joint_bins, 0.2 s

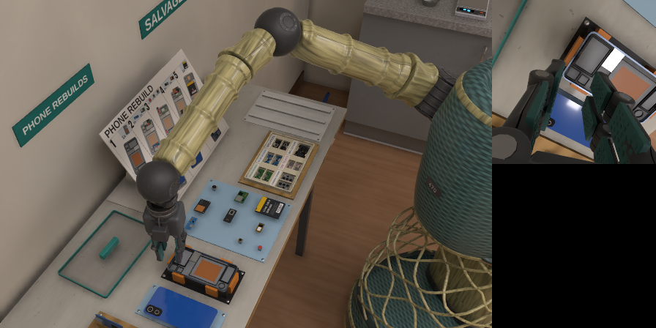R joints 118 14 52 71 -53 -74 -22, 897 -31 952, 0 0 -100, -90 44 0, 32. Torso joints 521. Base. Camera 949 667 1904, -23 -67 -70, -95 32 0

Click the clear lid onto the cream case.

120 126 125 103 130 122 130 72 129 128 128 128
